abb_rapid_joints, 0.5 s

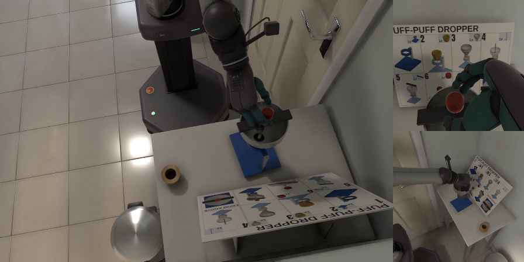R joints -55 19 -47 100 43 21 15, 603 192 1127, 21 53 -82, 93 -37 -1, 44, tips 15 17 124, 24 76 125, 6 77 126, -10 41 60, -21 39 56. Torso joints 682. Base. Camera 909 5 1790, -40 2 -92, 18 98 -6
MoveAbsJ [-54.6,19.3,-47.3,100.5,43.3,21.1,14.6], vmax, fine, tool0;
g_MoveTo 44.3;
Set_thumb [14.5,17.3,124.2];
Set_index [24.1,76.5,125.2];
Set_middle [6.1,76.7,125.5];
Set_ring [-10.1,41.3,60.3];
Set_little [-21.3,39.3,55.5];
Set_torso [681.9];
Set_base [0.0,0.0,0.0];

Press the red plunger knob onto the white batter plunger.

MoveAbsJ [-55.7,16.4,-49.9,100.8,40.3,23.3,15.5], vmax, fine, tool0;
g_MoveTo 96.0;
Set_thumb [15.6,-11.9,123.3];
Set_index [24.2,105.3,124.3];
Set_middle [6.1,106.8,125.6];
Set_ring [-10.2,40.3,65.3];
Set_little [-21.4,39.3,58.6];
